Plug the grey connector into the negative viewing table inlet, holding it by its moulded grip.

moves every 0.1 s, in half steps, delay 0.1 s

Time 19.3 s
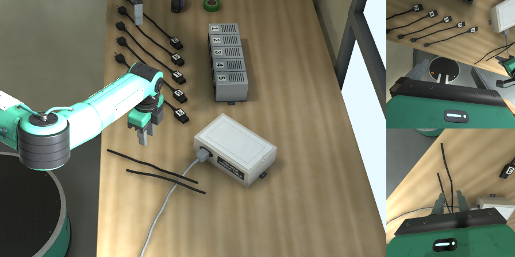C547 R480824544500600499544500590030e433741468 L469773615499600500521500402110e419730692

hold
hold
hold
hold
hold
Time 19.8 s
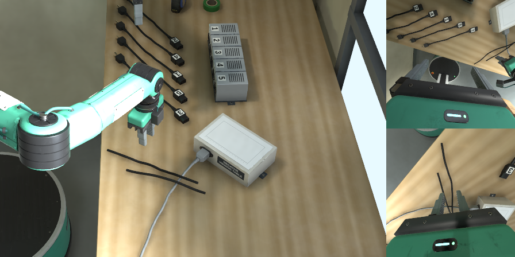C547 R480824544500600499544500590030e433741468 L469773615499600500521500402110e419730692

hold
hold
hold
hold
hold
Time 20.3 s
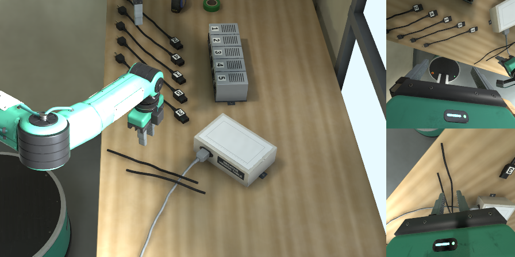C547 R480824544500600499544500590030e433741468 L469773615499600500521500402110e419730692

done
